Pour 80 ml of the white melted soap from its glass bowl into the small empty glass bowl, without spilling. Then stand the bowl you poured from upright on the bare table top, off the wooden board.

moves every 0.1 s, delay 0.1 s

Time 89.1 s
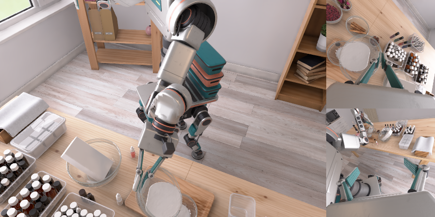C544 R411622553522552417402509480144e400653660 L478667339464580453407466514008e490673429

L502497501500500501500
hold
hold
L501498501500500500500
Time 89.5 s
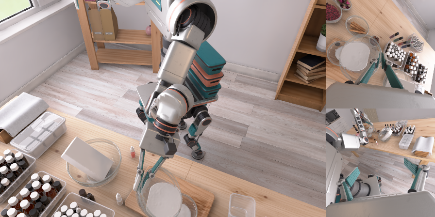C544 R411622553522552417402509480144e400653660 L478667339463580453407465514008e491673429

L501498500
L502498500501500501500
hold
hold
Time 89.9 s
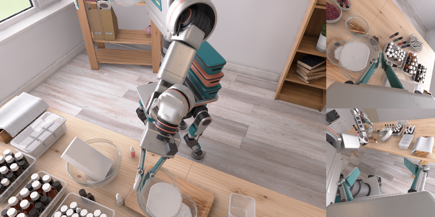C544 R411622553522552417402509480144e400653660 L479667339461580453408463513008e491673429

L501497500500500500500
hold
hold
L501498501
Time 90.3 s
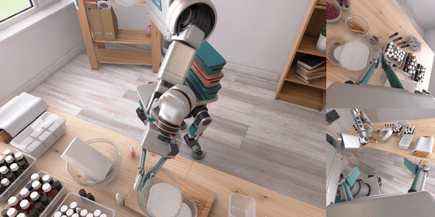C544 R411622553522552417402509480144e400653660 L479666339461579454408463513008e491673429

hold
hold
hold
hold
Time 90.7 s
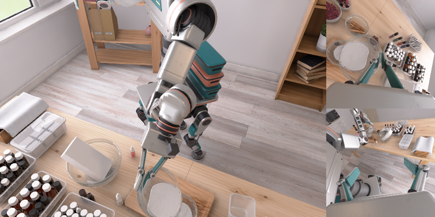C544 R411622553522552417402509480144e400653660 L479666339461579453408463513008e491673429

hold
L501498500500500501500
L502497500500500502500
hold
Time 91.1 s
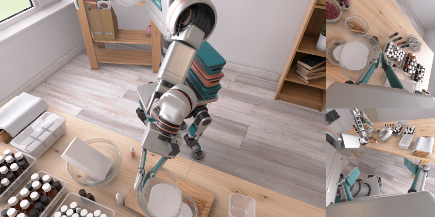C544 R411622553522552417402509480144e400653660 L479666339460579454409461513008e491673428

hold
hold
hold
L497501501499500495500
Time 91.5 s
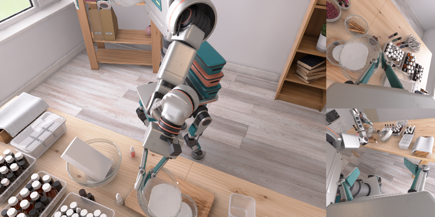C544 R411622553522552417402509480144e400653660 L479666339459579454409460513008e491673428

L494503502499500491500
L491505502498500487500
L490506502497500485500
L490507502497500485500
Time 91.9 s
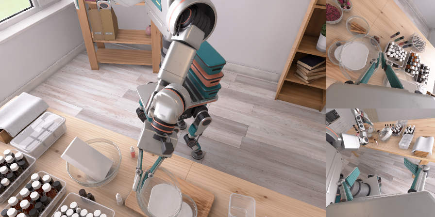C544 R411622553522552417402509480144e400653660 L477668339469582452405472514008e490674430

L490507503497500486500
L492506502498500489500
L495504502498500491500
hold
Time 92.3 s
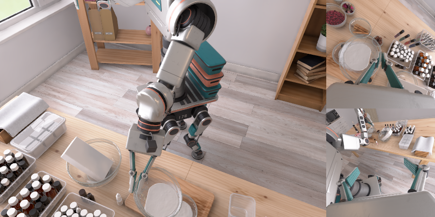C544 R411622553522552417402509480144e400653660 L474670340480584450402486514008e489675432

L499500501
hold
hold
hold
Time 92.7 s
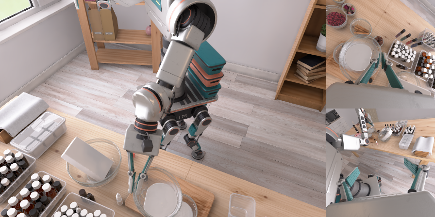C544 R411622553522552417402509480144e400653660 L474671340481584449402487514008e489675432

hold
L500498500500500498500
hold
hold
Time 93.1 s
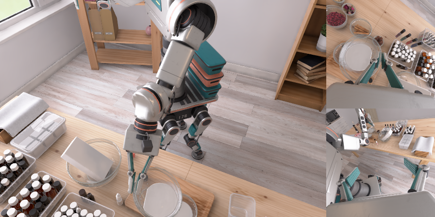C544 R411622553522552417402509480144e400653660 L474671340482584450402487514008e489675432

hold
hold
hold
hold
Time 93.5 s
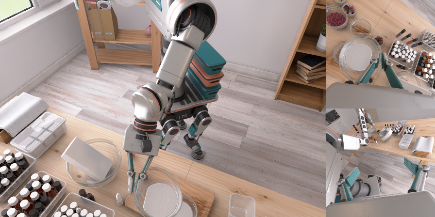C544 R411622553522552417402509480144e400653660 L474671340482584450402487514008e489675432

hold
hold
hold
Le510503497
